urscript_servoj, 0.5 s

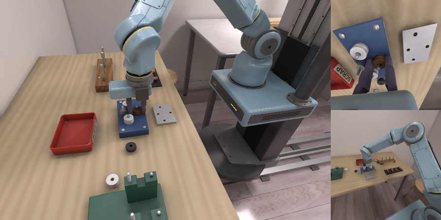R joints 1 45 41 92 -52 65 -56, 566 226 38, 0 0 -100, -100 1 0, 25. Torso joints 411. Base. Camera 609 643 384, -20 -74 -64, -97 23 4
servoj([0.0238, 0.7900, 0.7110, 1.6108, -0.9058, 1.1345, -0.9835])
rq_move(167)
set_torso([0.411])
set_base([0.000, 0.000, 0.0000])

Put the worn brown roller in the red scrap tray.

servoj([0.0149, 0.7712, 0.7157, 1.5149, -0.8968, 1.2508, -1.0782])
rq_move(202)
